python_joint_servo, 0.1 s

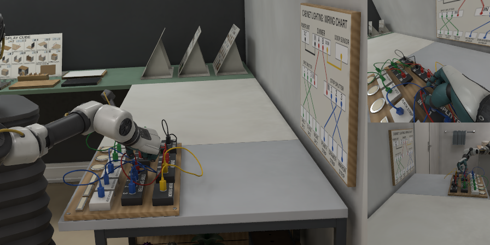R joints -24 47 128 54 -41 41, 371 -228 920, 6 66 -74, 100 -8 0, 12, tips 15 27 125, 15 66 126, 7 43 74, -10 40 66, -21 40 59. Torso joints 399. Base. Camera -196 -1493 1363, 47 84 -25, 86 -50 -6
arm.servo_j([-0.410, 0.822, 2.238, 0.943, -0.716, 0.712])
arm.gripper.move(0.012)
arm.move_thumb(0.015, 0.027, 0.125)
arm.move_index(0.015, 0.066, 0.126)
arm.move_middle(0.007, 0.043, 0.074)
arm.move_ring(-0.010, 0.040, 0.066)
arm.move_little(-0.021, 0.040, 0.059)
torso.move(0.399)
base.move(0.000, 0.000, 0.000)

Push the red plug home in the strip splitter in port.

arm.servo_j([-0.379, 0.714, 2.211, 0.927, -0.780, 0.635])
arm.move_thumb(0.015, 0.028, 0.125)
arm.move_index(0.015, 0.065, 0.126)
arm.move_middle(0.006, 0.043, 0.074)
arm.move_ring(-0.010, 0.041, 0.066)
arm.move_little(-0.021, 0.040, 0.060)
